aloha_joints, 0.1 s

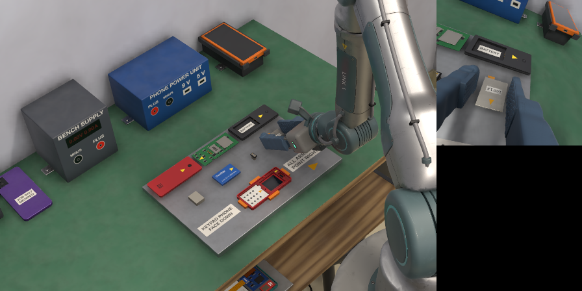R joints 41 57 124 152 57 -6, 528 -303 38, 81 -17 -57, -16 -98 7, 41. Torso joints 262. Camera -179 618 1173, 50 -50 -71, -77 -64 -9
[0.719, 0.997, 2.170, 2.644, 0.992, -0.099, 0.46, 0.262]

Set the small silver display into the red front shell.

[0.719, 0.995, 2.169, 2.643, 0.989, -0.097, 0.35, 0.262]
